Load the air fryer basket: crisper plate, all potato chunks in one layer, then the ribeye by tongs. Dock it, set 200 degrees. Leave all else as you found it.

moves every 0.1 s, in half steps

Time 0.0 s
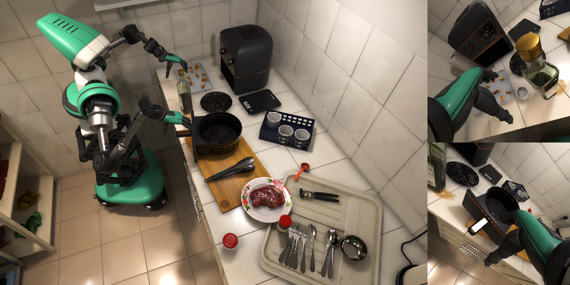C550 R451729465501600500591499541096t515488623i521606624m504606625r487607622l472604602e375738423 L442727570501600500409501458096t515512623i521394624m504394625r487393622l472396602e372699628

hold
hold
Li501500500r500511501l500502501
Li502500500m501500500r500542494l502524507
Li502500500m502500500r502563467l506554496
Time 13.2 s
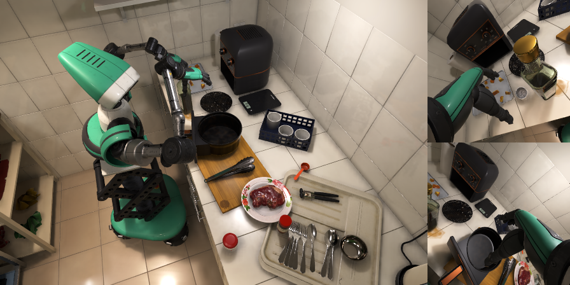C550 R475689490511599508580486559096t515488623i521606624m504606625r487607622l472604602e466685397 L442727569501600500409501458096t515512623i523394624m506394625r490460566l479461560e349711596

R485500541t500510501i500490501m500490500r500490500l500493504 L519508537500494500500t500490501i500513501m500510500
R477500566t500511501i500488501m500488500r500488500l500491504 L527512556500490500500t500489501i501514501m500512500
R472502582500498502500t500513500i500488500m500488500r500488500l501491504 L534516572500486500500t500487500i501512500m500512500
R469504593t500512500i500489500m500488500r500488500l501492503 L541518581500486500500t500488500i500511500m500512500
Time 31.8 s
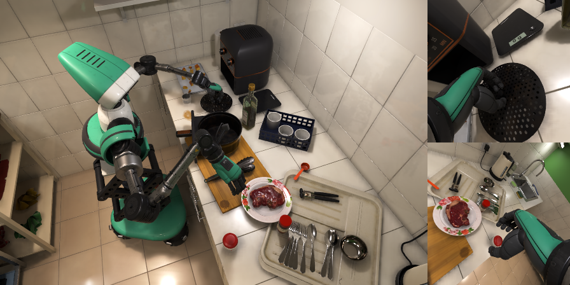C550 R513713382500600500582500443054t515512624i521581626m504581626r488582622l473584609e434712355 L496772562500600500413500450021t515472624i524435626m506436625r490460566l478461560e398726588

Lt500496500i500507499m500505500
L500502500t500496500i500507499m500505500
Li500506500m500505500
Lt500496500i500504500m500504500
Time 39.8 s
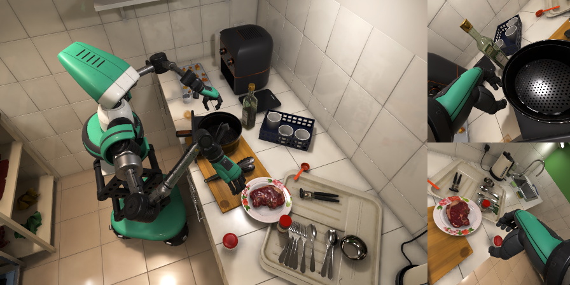C550 R513713382500600500582500443054t515512624i521581626m504581626r488582622l473584609e434711355 L492737511500600500402500478031t515476624i523430625m506430625r490460564l478461558e418711572

L464506599500496502500r500500502l500500502e433506568
L464506601500494502500e429510562
L466506601500494500500e428510554
L466506599500496500500e424512550
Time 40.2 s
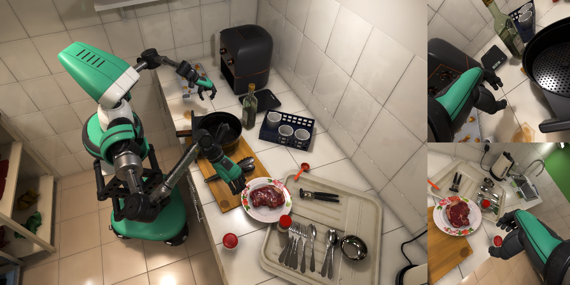C550 R513713382500600500582500443054t515512624i521581626m504581626r488582622l473584609e434711355 L485738530500600500403500475032t515477624i523430625m506430625r490460565l478461559e403713585

L464506599500496502500e421510544
L464504599500496502500e419506539
L464504601500494500500e416502533
L464506601500494500500
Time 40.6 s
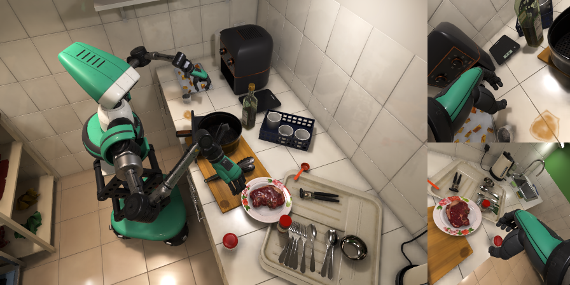C550 R513713382500600500582500443054t515512624i521581626m504581626r488582622l473584609e434712355 L477739551500600500404500472032t515477624i523430625m506430625r490460566l478461560e385715594

L466506601
L466506599500496502500
L466504599500494500500
L466506599500494500500
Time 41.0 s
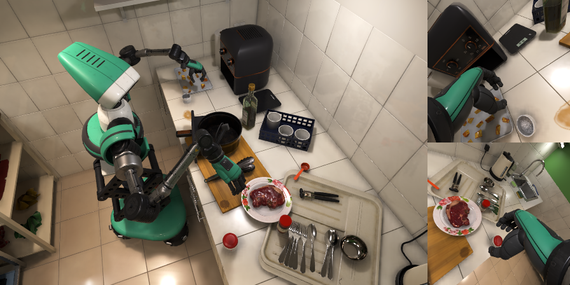C550 R513713382500600500582500443054t515512624i521581626m504581626r488582622l473584609e434712355 L469741575500600500405500468032t515477624i523430625m506430625r490460566l478461560e369716597

L464506599500494500500
L464506599
L464504601500496500500
L466512599500494500500
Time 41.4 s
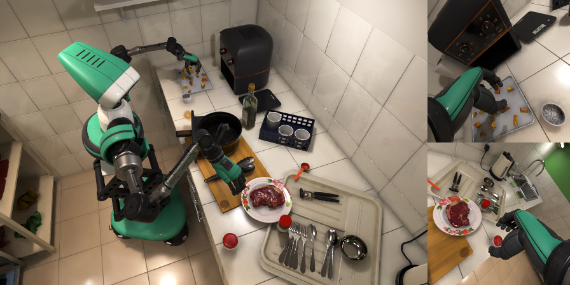C550 R513713382500600500582500443054t515512624i521581626m504581626r488582622l473584609e434712355 L462742593500600500406500465032t515477624i523430625m506430625r490460566l478461560e356715597

L467528593500494500500
L474548572
L485568543500498500500
L493572519
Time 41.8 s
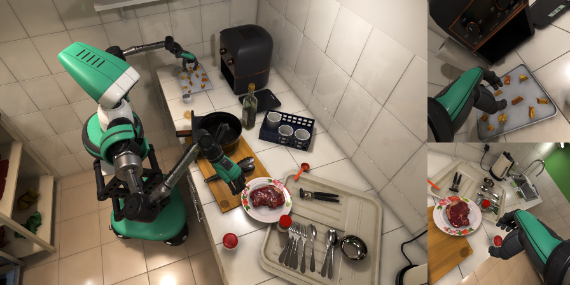C550 R513713382500600500582500443054t515512624i521581626m504581626r488582622l473584609e434712355 L455749611500600500407500463032t515477624i523430625m506430625r490460566l478461560e349716596

L498558506
L500536500
L500516498
hold
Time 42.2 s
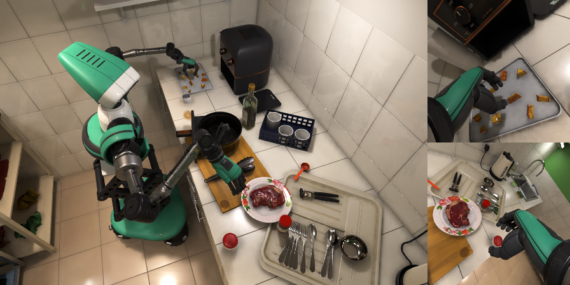C550 R513713382500600500582500443054t515512624i521581626m504581626r488582622l473584609e434712355 L455760612500600500407500462032t515477624i523430625m506430625r490460566l478461560e348717596

hold
L499514492t500501500i500499500m500498500
L501534486
L501550484
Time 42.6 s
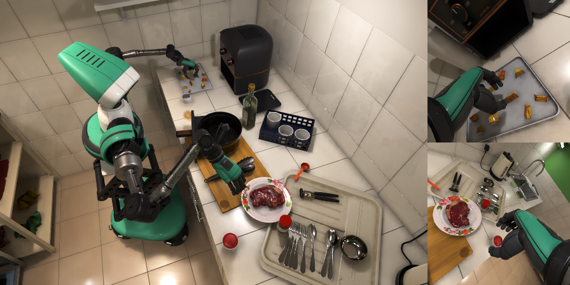C550 R513713382500600500582500443054t515512624i521581626m504581626r488582622l473584609e434712355 L455764611500600500407500462033t514477624i523429625m506429625r490460566l478461560e348717596

L501556486
L499550492
L500538498
L500520500
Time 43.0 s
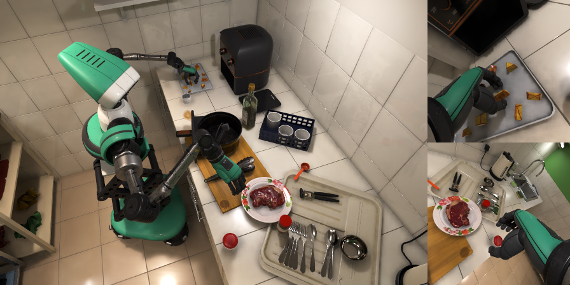C550 R513713382500600500582500443054t515512624i521581626m504581626r488582622l473584609e434712355 L455774609500600500407500462034t514478624i523429625m506429625r490460566l478461560e348718596

hold
Lt501500500
Lm501500501
Lt501497500i501502500m501502500
L498506500t501495500i500504500m500504500
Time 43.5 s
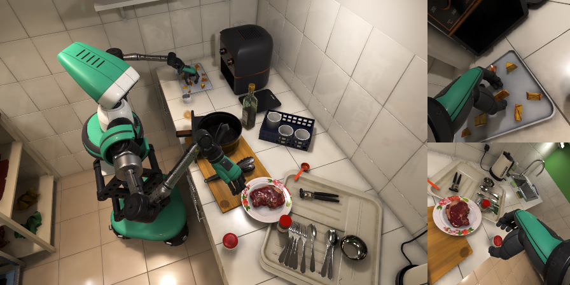C550 R513713381500600500582500443054t515512624i521581626m504581626r488582622l473584609e434712355 L455774609500600500407500462033t514478624i524430625m507430625r490460566l478461560e348718596

L498504500m500504500
L500502500t501495500i500504500m500504500
Lt501495500i500504500m500504500
Lt500495500i500504500m500504500
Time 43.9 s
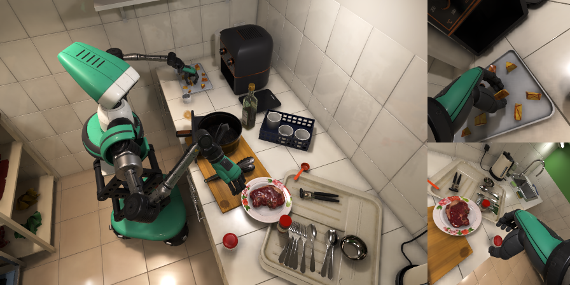C550 R513713381500600500582500443054t515512624i521581626m504581626r488582622l473584609e434712355 L455774609500600500407500462024t515474625i524435625m506435625r490460566l478461560e348718596

Lt500494499i500504500m500504500
Lt500494499i500504500m500504500
Lt500495499i500504500m500504500
Lt500496500i500504500m500504500
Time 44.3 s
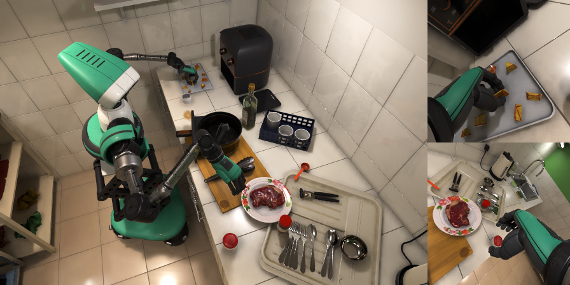C550 R513713382500600500582500443054t515512624i521581626m504581626r488582622l473584609e434712355 L456774609500600500407500462014t515468624i524439625m506440625r490460566l478461560e348718596

L498500500i500504500m500504500
L498482500t500501500i500501500m499500500
L498460500t501496499i500501499m500501499
L500438500t501491497i499503498m500503498r500500498l501499498
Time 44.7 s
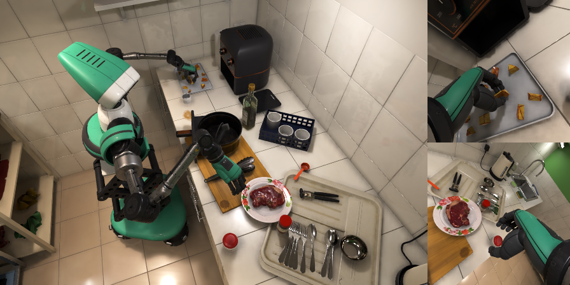C550 R513713382500600500582500443054t515512624i521581626m504581626r488582622l473584609e434712355 L455769609500600500407500462012t515468624i524441625m506441625r490460566l478461560e348718596

L500430500t501488497i499504499m500505498r500500497
L500438500t501490497l501499497
L500454500i499505498m500505498r500500497
L500476500i499506498m500506498r500500497l500500498
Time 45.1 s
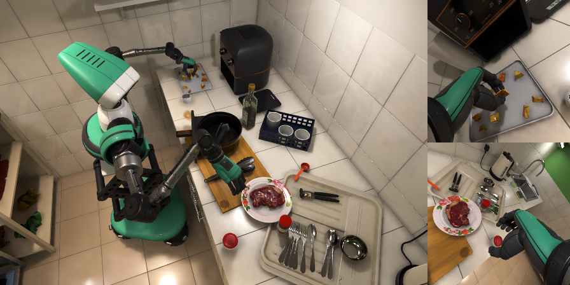C550 R513713382500600500582500443054t515512624i521581626m504581626r488582622l473584609e434712355 L455757609500600500407500462010t515466624i523441625m507441625r490460562l479460556e348716596

Lt501491497r500500497l500500498
Lt501490497r500500497l500500498
hold
L500496500r500499497l500499498
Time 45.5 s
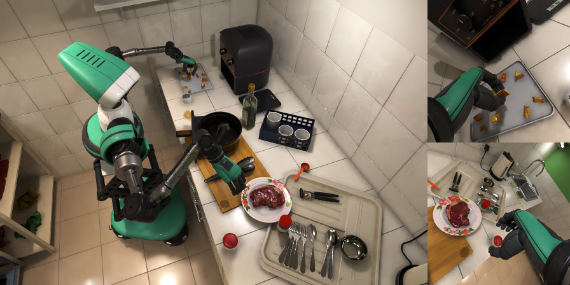C550 R513713382500600500582500443054t515512624i521581626m504581626r488582622l473584609e434712355 L455757609500600500407500462010t515467624i523441625m507442625r491460559l479460554e348716596

L500478500
L502454498
L505432486m499505498r499499499l500499498e514488505
L512420469
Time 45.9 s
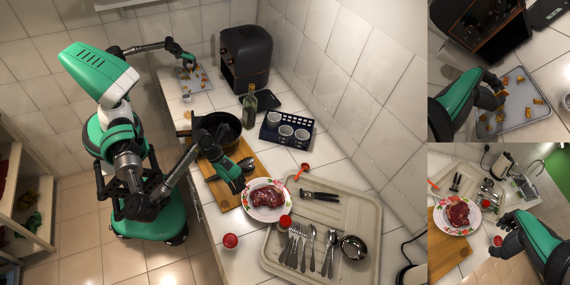C550 R513713382500600500582500443054t515512624i521581626m504581626r488582622l473584609e434712355 L456746607500600500407500462010t515467624i523441625m506442625r490459557l478458552e350715597

L521436440498502500500
L529464413496502500500r500498499
L534484401496502498500
L534492399496504498500
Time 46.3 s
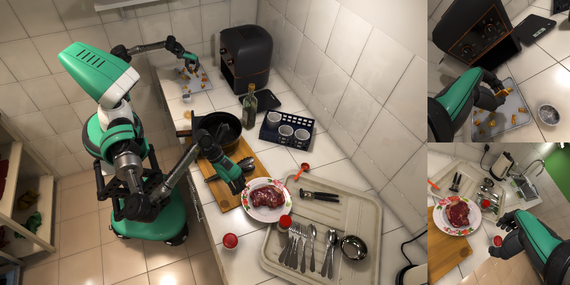C550 R513713382500600500582500443054t515512624i521581626m504581626r488582622l473584609e434712355 L463739589501600497407500464010t515467624i523441625m506442625r490457556l478458551e358715597

L534496397494504498500
L534496397494504498500e556500500
L534494397494504498500e564496495
L534494397496502498500e571496490
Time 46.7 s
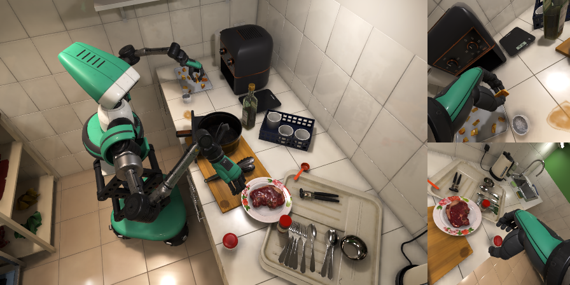C550 R513713382500600500582500443054t515512624i521581626m504581626r488582622l473584609e434712355 L469738570502600494406499466010t515467624i523441625m506442625r490457556l478458551e370715597

L536494397496502498500
L534498397494504498500
L534496399494504498500
L534494399496504498500
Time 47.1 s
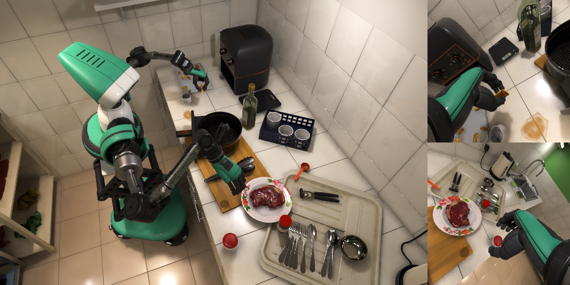C550 R513713382500600500582500443054t515512624i521581626m504581626r488582622l473584609e434712355 L478737545503599490405499468010t515467624i523441625m506442625r490457556l478458551e387715594

L534494397496502498500e580492466
L536496397494502496500e577490460
L536496397494504496500e575492454
L534496397
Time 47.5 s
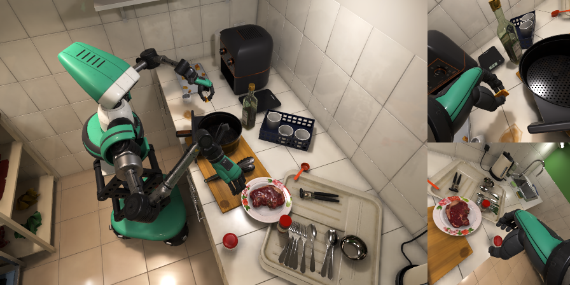C550 R513713382500600500582500443054t515512624i521581626m504581626r488582622l473584609e434712355 L486736523504599486404499470010t515467624i523441625m506442625r490457556l478458551e404714585

L534494397496504498500
L534496397494504496500
L534496399494502496500
L534496399494502498500e557486431
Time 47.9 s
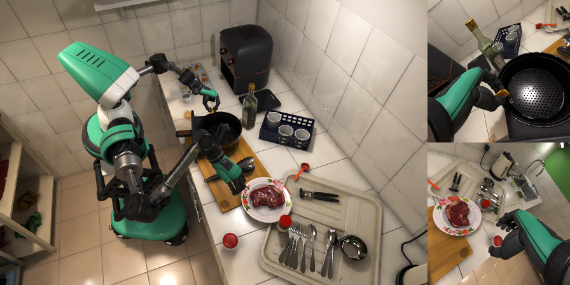C550 R513713382500600500582500443054t515512624i521581626m504581626r488582622l473584609e434711355 L492736504504598483404499472010t515467624i523441625m506442625r490457556l478458551e418713572

L534494397496502498500
L534494397496504496500t500490497
L534496397494504496500
L532502401494502496500
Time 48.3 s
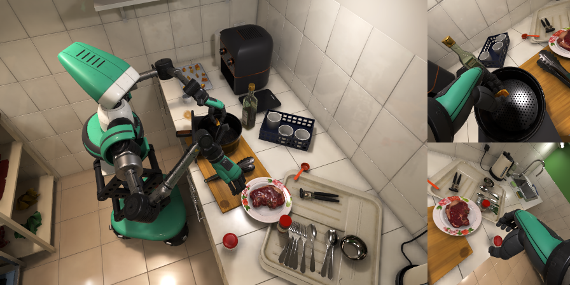C550 R513713382500600500582500443054t515512624i521581626m504581626r488582622l473584609e434712355 L501735479505598479403499475010t515467624i523441625m506442625r490457556l478458551e429710555

L527526416496502496500e527504432
L523552434496502498500e516516453
L513574463
L505586488498500498500
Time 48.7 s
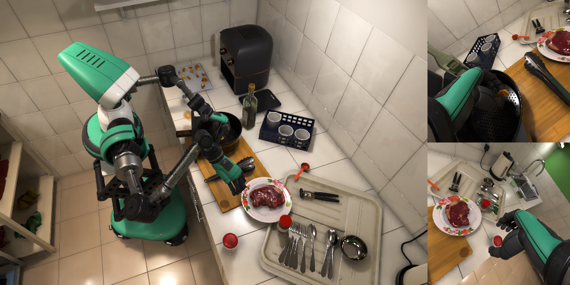C550 R513713381500600500582500443054t515512624i521581626m504581626r488582622l473584609e434712355 L505747467505597477403499476010t515467624i523441625m506442625r490457556l478458551e433713544

L500590500
L498586502
L498570502
L500550500e496518504
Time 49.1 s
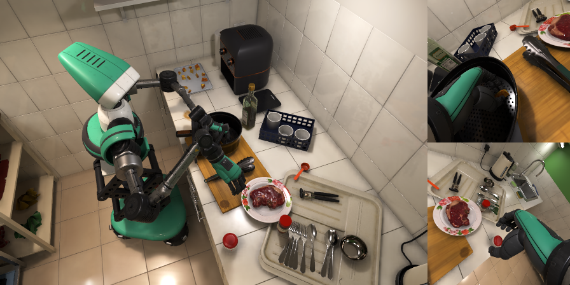C550 R513713382500600500582500443054t515512624i521581626m504581626r488582622l473584609e434712355 L505763467506597477403500476010t515467624i523441625m506442625r490457556l478458551e433723545

L500526500
hold
hold
hold
Lt500495499i500502500m500503499
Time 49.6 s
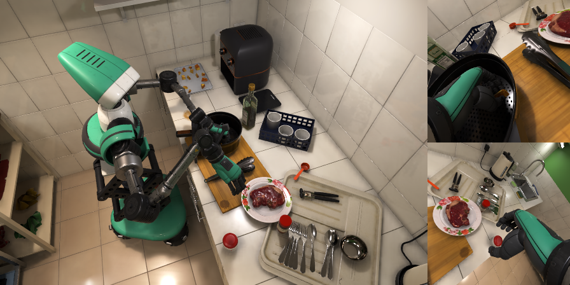C550 R513713382500600500582500443054t515512624i521581626m504581626r488582622l473584609e434712355 L505765467506597477403500476010t515467624i523442625m506442625r490457556l478458551e433723545

Lt500499500i500499500m500501500
Lt500501500m500499500
Lt500501500i500498500m500498500
Lt500502500i500497500m500497500
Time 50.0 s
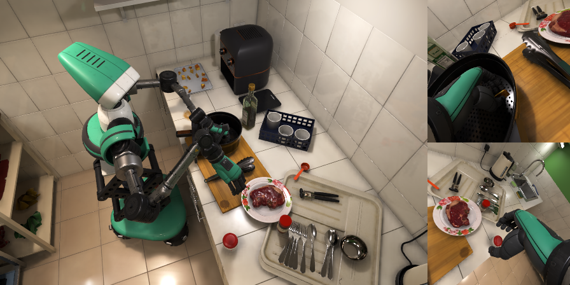C550 R513713382500600500582500443054t515512624i521581626m504581626r488582622l473584609e434712355 L505765467506597477403500476012t515468624i523441625m506441625r490457556l478458551e433723545

Lt500503500i500497500m500497500
Lt500507500i500492500m500491500r500502504l500502504
Ll500501503
L500498500r500502507l501502506
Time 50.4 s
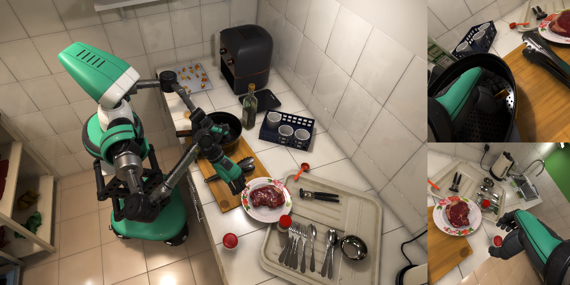C550 R513713382500600500582500443054t515512624i521581626m504581626r488582622l473584609e434712355 L505765467506597477403500476026t515474624i523433625m506433625r490459559l478459553e433723545

Li500498500r500500504l500500503
Lr500500504l500500503
Ll500500502
Lr500500502
Lr500500502
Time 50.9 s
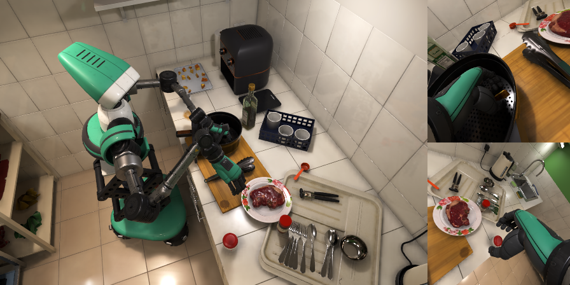C550 R513713382500600500582500443054t515512624i521581626m504581626r488582622l473584609e434712355 L505765467506597477403500476029t515475624i524431625m506431625r490459564l478460558e433723545

L498486500l501500501
L498464500r500501501
L500438500l500501501
L500416500
